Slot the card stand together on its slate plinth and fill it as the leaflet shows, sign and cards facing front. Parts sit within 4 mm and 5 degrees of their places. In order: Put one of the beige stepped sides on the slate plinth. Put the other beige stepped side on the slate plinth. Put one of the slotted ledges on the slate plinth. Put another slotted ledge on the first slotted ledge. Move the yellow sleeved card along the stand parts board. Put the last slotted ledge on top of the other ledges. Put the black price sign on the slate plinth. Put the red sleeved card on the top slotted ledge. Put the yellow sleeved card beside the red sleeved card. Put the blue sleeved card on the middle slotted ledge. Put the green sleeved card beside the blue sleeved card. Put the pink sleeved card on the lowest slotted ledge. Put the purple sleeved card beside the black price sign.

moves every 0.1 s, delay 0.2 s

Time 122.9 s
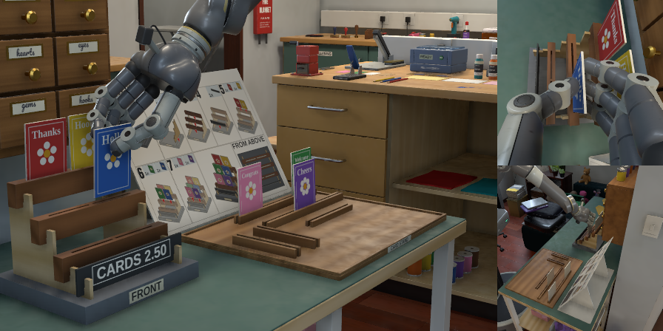C513 R445560549443571459428479566000t500488676i530511678m500509678r470508678e561450565

hold
hold
R500501500
R500503500
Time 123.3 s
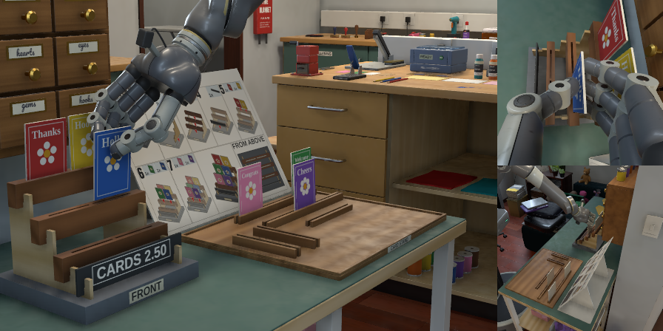C513 R445561549442571460428479566000t500488676i530511678m500509678r470508678e561450565

R500503501
R500503501
R500503500i500495498m500495498
R499503500
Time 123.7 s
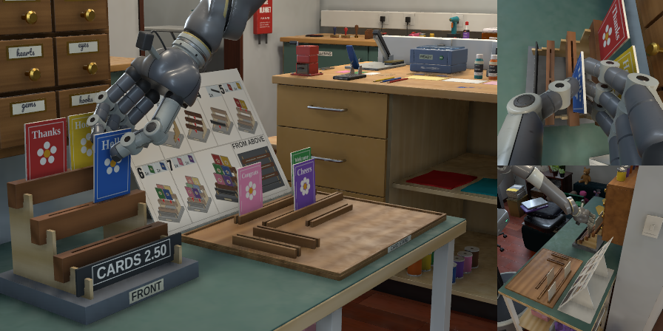C513 R445562549442571460428479566000t500488676i530511678m500509678r470508678e561450566

R499504501500501501500
R500506501500503501500
R500507501500504501500
R499507501500504501500
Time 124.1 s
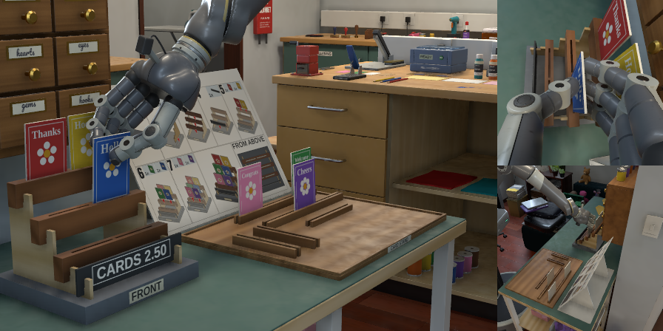C513 R445564549441570461430479568000t500488676i530511678m500509678r470508678e560451567

R499507501501503501500
R499505500501503501500
R499503500
R500502501500501500500
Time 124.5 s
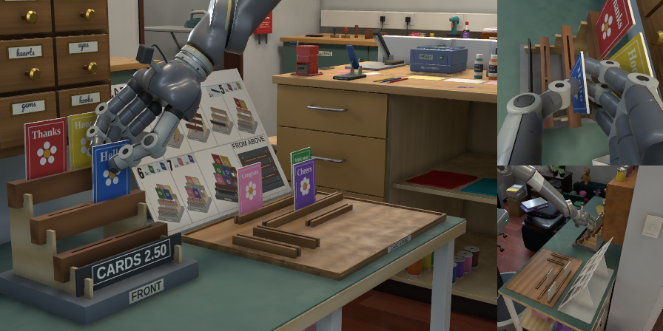C513 R444567549438570464433477571000t500488676i530511678m500509678r470509678e560452569

hold
hold
hold
R500500499501502502500t500505498i500497499m500497499r500497499
R500500499502504503500t500499500i500499500m500499500r500499500e505499506
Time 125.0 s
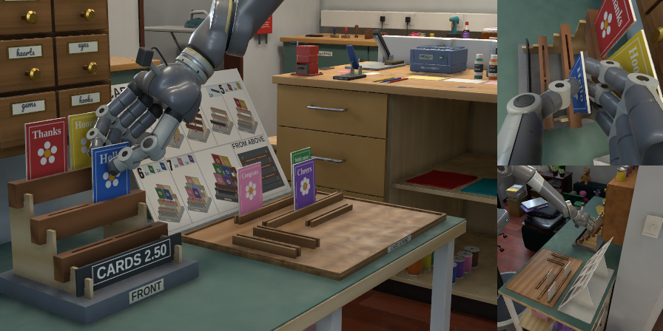C513 R444567550438570465434477572000t500488676i530511678m500509678r470509678e560452569

R501500500502503502500t500498500i500502500m500501500r500501500
Rt500497500i500503500m500503500r500503500
Rt500497500i500504500m500504500r500504500
Rt500497500i500504500m500504500
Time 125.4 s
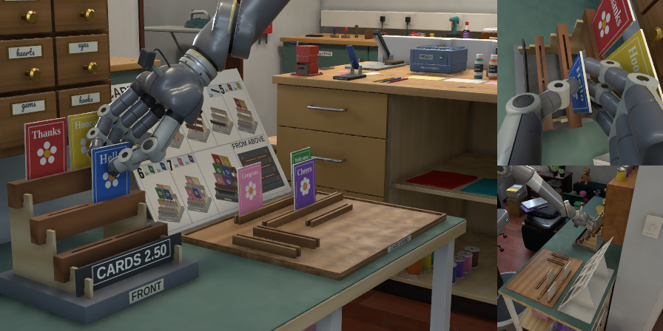C513 R444567549435569469437474573002t500486676i530512678m500511678r470510679e562452571

R500500500i500502500r500504500
hold
hold
hold
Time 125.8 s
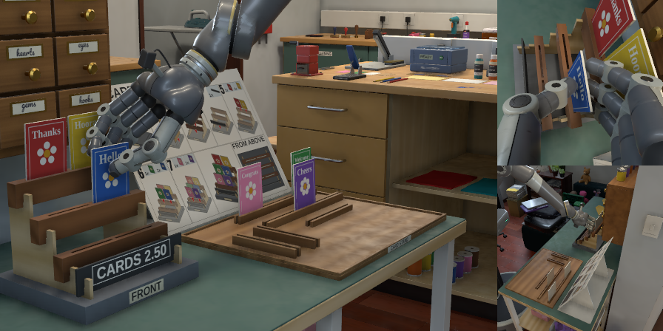C513 R444567550435569469437474573009t500483676i530515678m500515678r470514679e562452571

hold
R500486500
R501470500t500499500i500501500m500502500r500501500
R504458503
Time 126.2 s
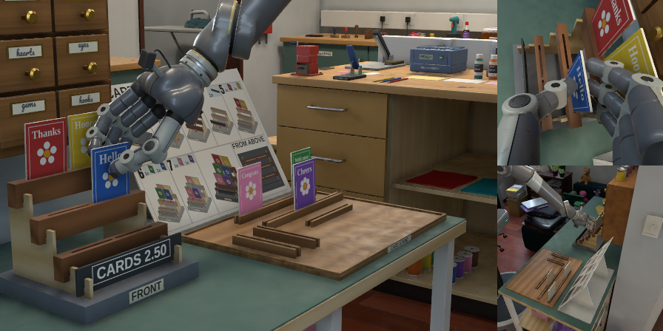C513 R444565550434569469437474574009t500483676i530515678m500515678r470515679e562451569

R508457510t500499500
R516471524499499499500
R525490536
R530504542499499498500
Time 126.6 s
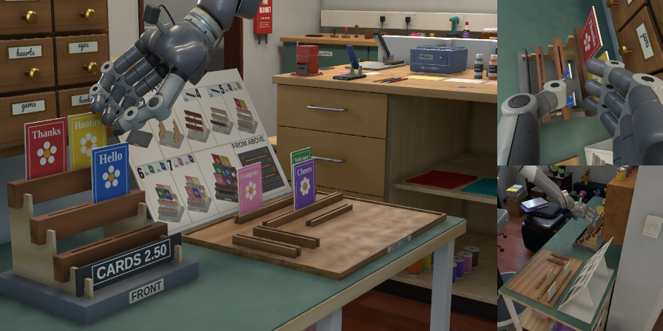C513 R448549554435569468437474573012t500482676i530516678m500517679r470516679e571442562

R531510543498498498500
R530511542
R531513543499498498500
R531513543
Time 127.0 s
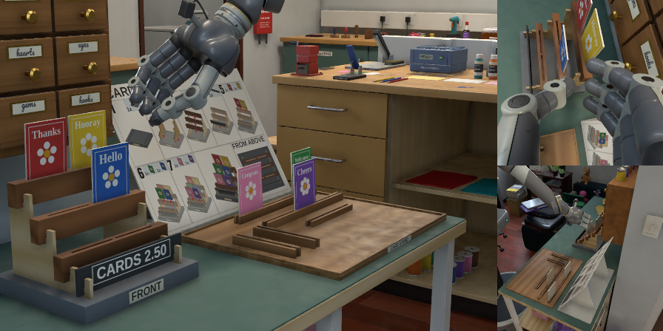C513 R461551573436569466435476573012t500482676i530516678m500517679r470516679e577441569

R530512542498499498500
R530512542498499498500
R530512542499498498500
R530512541499498498500
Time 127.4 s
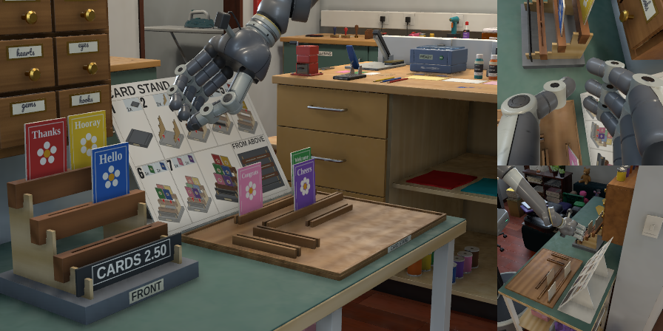C513 R475557592439570464434479572012t500482676i530516678m500517679r470516679e581444577

R530511542499499498500
R530511542499499498500
R530511542499499499500
R531512542498499499500
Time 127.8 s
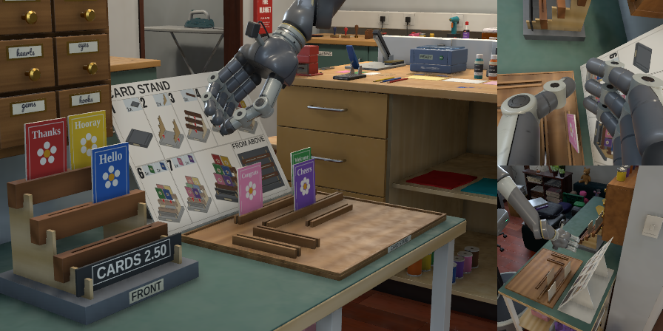C513 R489562611441571461432482571012t500482676i530516678m500517679r470516679e584448586

R530512542498498498500
R530512542
R530512542499499498500
R531511542499499498500
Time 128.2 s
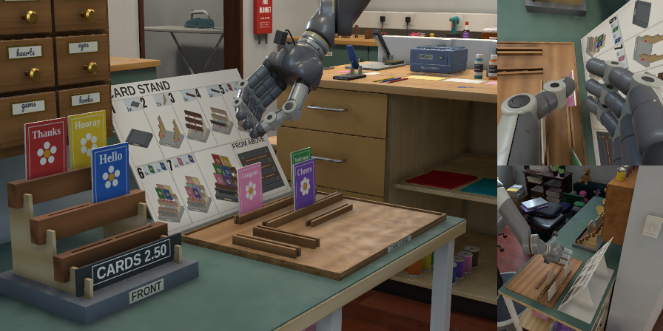C513 R502567629444571459430485569012t500482676i530516678m500517679r470516679e587455597

R530512541
R529512541499499499500
R529511540499499498500
R524509533
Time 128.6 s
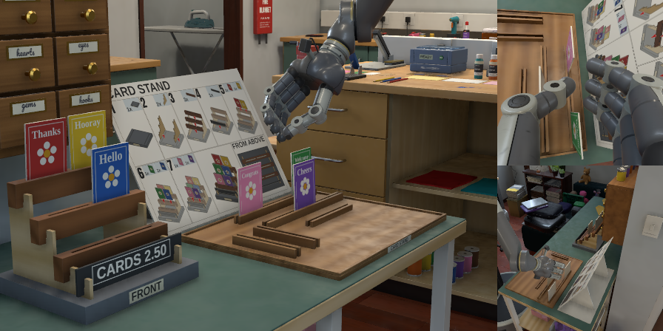C513 R514572645446572457429487569012t500482676i530516678m500517679r470516679e590461605

R516506522500499499500
R508503511
R502501503500500500500
hold
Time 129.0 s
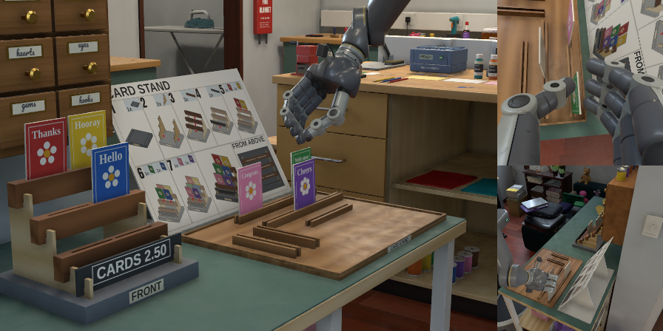C513 R524575658448573455427489568012t500482676i530516678m500517679r470516679e593471613

hold
hold
hold
R498510501
R498520501
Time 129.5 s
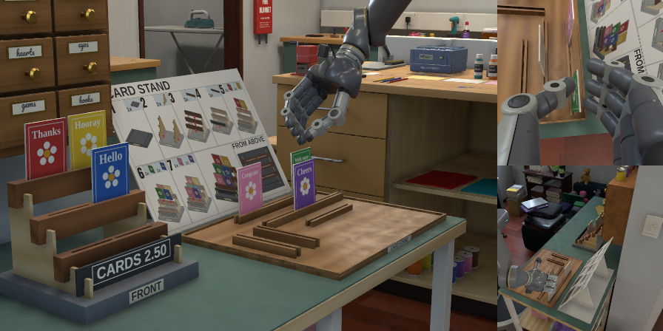C513 R524575658448573455427489568012t500482676i530516678m500517679r470516679e593471613

R499527500
R500528500
R501525499
R501520499
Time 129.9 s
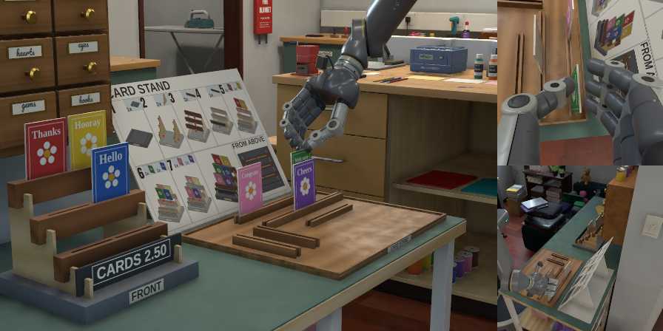C513 R523584659448572455427490568012t500482676i530516678m500517679r470516679e592478617

R501510499
R500503500
R500500500
Rt500505500i500496500m500495500r500495500
